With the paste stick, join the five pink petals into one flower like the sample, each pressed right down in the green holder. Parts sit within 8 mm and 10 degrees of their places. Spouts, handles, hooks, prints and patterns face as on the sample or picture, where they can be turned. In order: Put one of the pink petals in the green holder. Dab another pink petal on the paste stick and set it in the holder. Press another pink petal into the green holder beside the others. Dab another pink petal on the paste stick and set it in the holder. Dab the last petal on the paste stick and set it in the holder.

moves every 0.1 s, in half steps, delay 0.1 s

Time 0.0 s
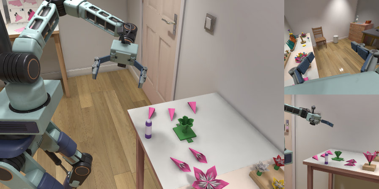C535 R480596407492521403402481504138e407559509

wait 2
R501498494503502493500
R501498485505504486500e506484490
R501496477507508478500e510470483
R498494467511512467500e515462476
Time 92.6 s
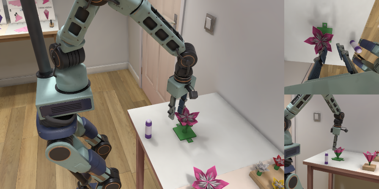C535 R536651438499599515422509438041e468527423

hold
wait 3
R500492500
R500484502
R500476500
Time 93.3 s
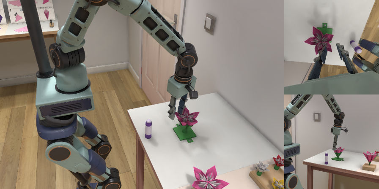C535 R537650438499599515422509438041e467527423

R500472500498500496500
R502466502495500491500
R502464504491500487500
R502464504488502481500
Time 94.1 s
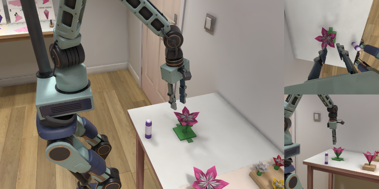C535 R537636439525597500424520437041e451513439

R504484502492500483500
R502492500495500489500
R500496500
hold
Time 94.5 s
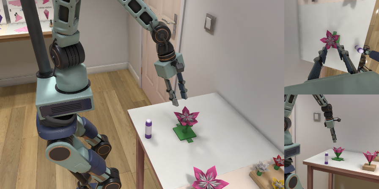C535 R538634439534594495426523437041e447511444

R500500500500500500500
hold
hold
hold
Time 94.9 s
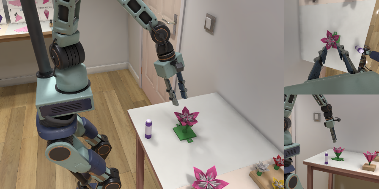C535 R538634439534594495426523437041e447511444

hold
hold
hold
hold
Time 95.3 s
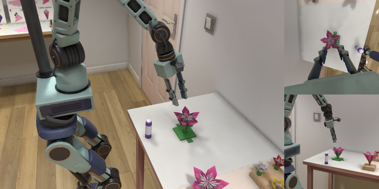C535 R538634439534594495426523437041e447511444

hold
hold
hold
hold
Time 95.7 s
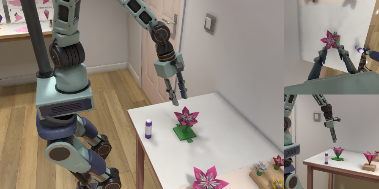C535 R538634439534594495426523437041e447511444

done
